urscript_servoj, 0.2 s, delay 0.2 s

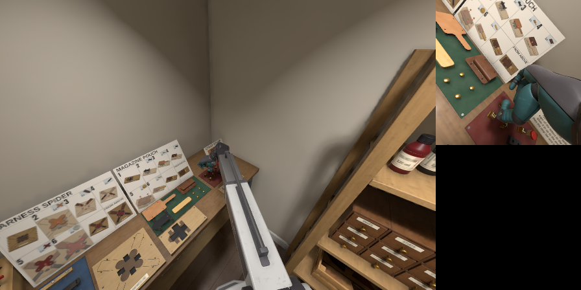R joints 8 89 174 33 -71 -64, 756 4 922, -1 0 -100, 64 77 0, 12, tips 17 26 104, 18 68 105, 7 36 87, -9 31 78, -18 32 70. Torso joints 630. Base. Camera 39 144 1628, 79 -25 -56, -30 -95 0
servoj([0.1406, 1.5596, 0.174, 0.5718, -1.2447, -1.1137])
rq_move(223)
set_thumb([0.017, 0.026, 0.104])
set_index([0.018, 0.068, 0.105])
set_middle([0.007, 0.036, 0.087])
set_ring([-0.009, 0.031, 0.078])
set_little([-0.018, 0.032, 0.070])
set_torso([0.630])
set_base([0.000, 0.000, 0.0000])

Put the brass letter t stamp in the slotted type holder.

servoj([0.2093, 1.4817, 0.255, 0.6413, -1.3557, -1.4328])
rq_move(224)
set_thumb([0.017, 0.027, 0.105])
set_index([0.018, 0.069, 0.105])
set_middle([0.006, 0.036, 0.087])
set_ring([-0.009, 0.031, 0.077])
